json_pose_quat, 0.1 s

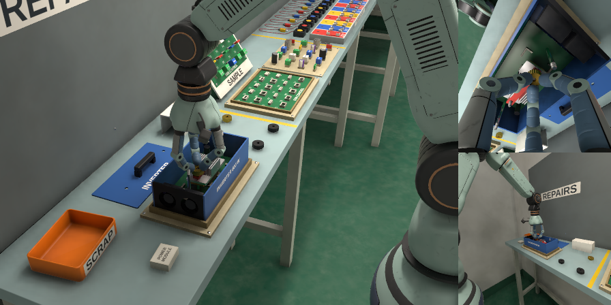R 407 7 81, 0 0 -100, 99 12 0, 11, tips 0 -12 145, 10 10 145, -14 5 145. Base. Camera 48 700 613, 32 -77 -54, -92 -39 0
{"arm": {"position": [0.407, 0.007, 0.081], "rotation": [0.001, 0.665, 0.747, 0.001], "gripper": 0.011, "thumb": [0.000, -0.012, 0.145], "index": [0.010, 0.010, 0.145], "middle": [-0.014, 0.005, 0.145]}, "base": [0.000, 0.000, 0.000]}

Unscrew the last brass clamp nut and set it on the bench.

{"arm": {"position": [0.406, 0.005, 0.061], "rotation": [-0.003, 0.652, 0.758, -0.002], "gripper": 0.013, "thumb": [0.000, 0.009, 0.133], "index": [-0.013, -0.008, 0.126], "middle": [0.016, -0.009, 0.125]}}
